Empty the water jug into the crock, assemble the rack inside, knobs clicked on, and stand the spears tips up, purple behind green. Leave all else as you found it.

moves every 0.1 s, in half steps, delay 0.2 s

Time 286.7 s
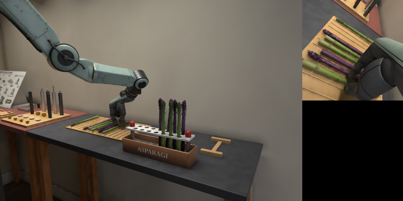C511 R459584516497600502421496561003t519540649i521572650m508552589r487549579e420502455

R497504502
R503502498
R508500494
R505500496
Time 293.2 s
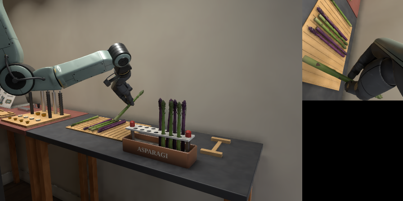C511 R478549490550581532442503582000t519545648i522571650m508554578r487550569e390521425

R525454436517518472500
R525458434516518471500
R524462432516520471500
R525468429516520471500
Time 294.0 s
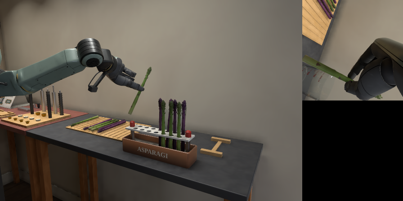C511 R491530460585544529468500595000t519545648i522571650m508554578r487550569e371523419

R524510435514522472500
R526518441512522473500
R528526447511522472500
R526532458511520474500
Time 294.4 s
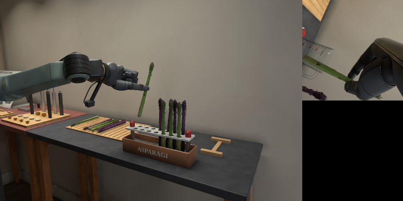C511 R497530445596522519482495598000t519545648i522571650m508554578r487550569e365523420

R522534473508518481500
R519530488506514485500
R515524496504510489500
R509516498502506493500
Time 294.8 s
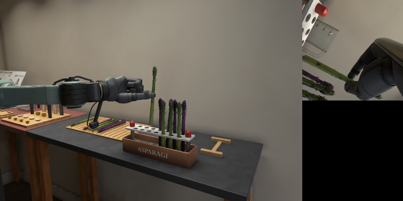C511 R502536436600505507494490599000t519545648i522571650m508554578r487550569e364523420

hold
hold
R498504497
R499508496
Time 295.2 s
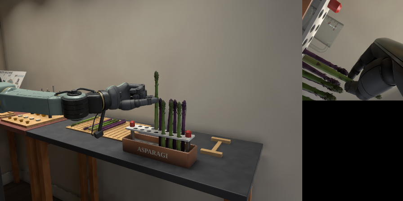C511 R504538436600500503497488599000t519545648i522571650m508554578r487550569e365523420

R500516497
R500520500
R500514500
hold
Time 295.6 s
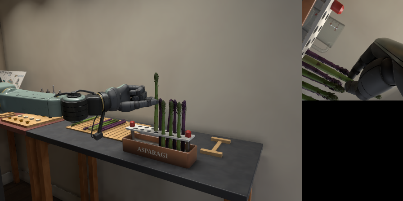C511 R504541435600500503497488599000t519545648i522571650m508554578r487550569e366523420

hold
hold
R498514501
R498530501
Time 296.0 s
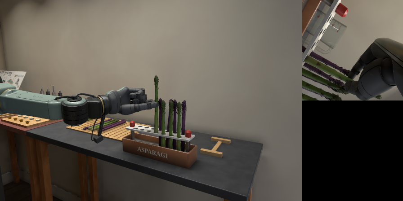C511 R504542435600500503497488599000t519545648i522571650m508554578r487550569e366523420

R498546501
R500554500
R500554500
R500546500497502500500
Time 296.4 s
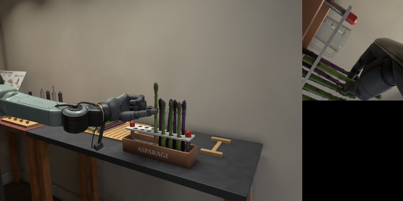C511 R504551435600500503497488599000t519545648i522571650m508554578r487550569e368523420

R497540500
R497532500
R500524500
R500518500
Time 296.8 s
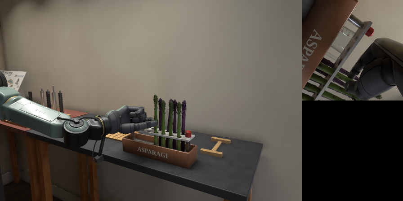C511 R503560435600500502498489599000t519545648i522571650m508554578r487550569e371523419

R500512500
hold
hold
hold
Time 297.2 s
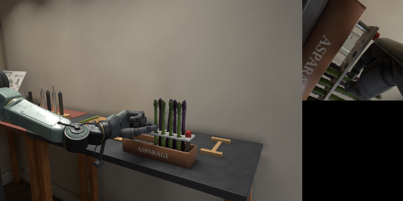C511 R504563435600500502498489599000t519545648i522571650m508554578r487550569e372523419

Rt500503499i500497499
Rt499500500i500499500
Rt500499500i500501500
hold
